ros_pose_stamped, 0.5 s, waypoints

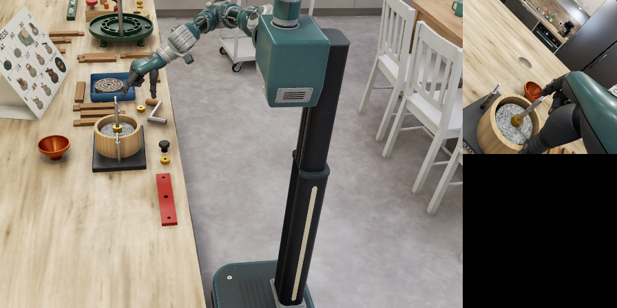R 467 -134 1120, 29 12 -95, 88 34 32, 64, tips 15 -9 124, 15 96 126, 6 44 75, -10 40 66, -21 40 59. Base. Camera 440 1370 1959, -15 -80 -58, -99 15 6
pose: {position: {x: 0.4666, y: -0.1340, z: 1.1200}, orientation: {x: 0.558, y: 0.814, z: 0.134, w: 0.089}}
gripper: {position: 0.0637}
thumb: {thumb_x: 0.0151, thumb_y: -0.0086, thumb_z: 0.1237}
index: {index_x: 0.0150, index_y: 0.0965, index_z: 0.1260}
middle: {middle_x: 0.0060, middle_y: 0.0437, middle_z: 0.0747}
ring: {ring_x: -0.0096, ring_y: 0.0401, ring_z: 0.0658}
little: {little_x: -0.0213, little_y: 0.0395, little_z: 0.0590}
base: {forward: 0.0000, left: 0.0000, turn_left: 0.000}

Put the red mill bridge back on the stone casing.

pose: {position: {x: 0.4386, y: -0.0263, z: 1.1123}, orientation: {x: 0.609, y: 0.779, z: 0.148, w: -0.011}}
gripper: {position: 0.0440}
thumb: {thumb_x: 0.0152, thumb_y: 0.0038, thumb_z: 0.1247}
index: {index_x: 0.0148, index_y: 0.0848, index_z: 0.1256}
middle: {middle_x: 0.0063, middle_y: 0.0431, middle_z: 0.0751}
ring: {ring_x: -0.0096, ring_y: 0.0400, ring_z: 0.0657}
little: {little_x: -0.0212, little_y: 0.0395, little_z: 0.0591}
